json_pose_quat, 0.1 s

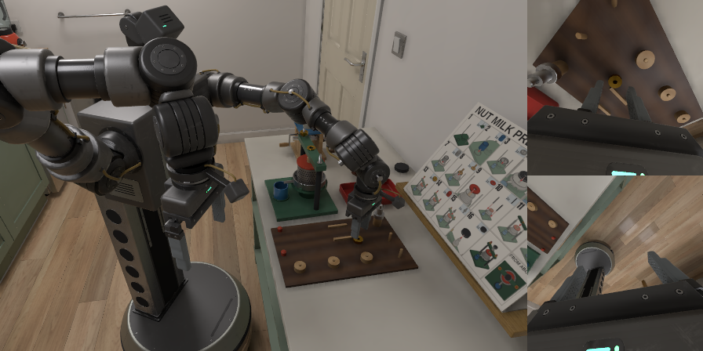R 423 -387 344, 0 0 -100, 0 -100 0, 110. L 656 44 59, 0 0 -100, -38 -92 0, 42. Base. Camera 686 -755 768, -31 77 -56, 93 36 -2
{"right": {"position": [0.423, -0.387, 0.344], "rotation": [0.000, -1.000, 0.000, 0.000], "gripper": 0.110}, "left": {"position": [0.656, 0.044, 0.059], "rotation": [0.000, 0.981, -0.194, 0.000], "gripper": 0.042}, "base": [0.000, 0.000, 0.000]}

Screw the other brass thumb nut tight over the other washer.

{"left": {"position": [0.657, 0.045, 0.039], "rotation": [0.000, 0.980, -0.198, 0.000]}}
